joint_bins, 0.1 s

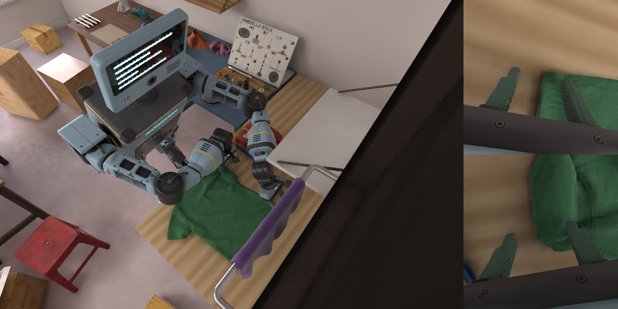R joints 108 -8 -95 89 -103 87 -83, 379 132 815, 4 -1 -100, 2 -100 1, 65. L joints 107 22 -93 75 -124 66 -117, 683 126 807, 48 1 -88, 2 -100 0, 55. Torso joints 382. Base. Camera 853 -355 1854, -39 43 -81, 78 63 -4

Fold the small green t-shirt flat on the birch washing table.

128 128 127 128 127 127 128 151 127 128 128 128 127 127 129 127 128 128 128 128
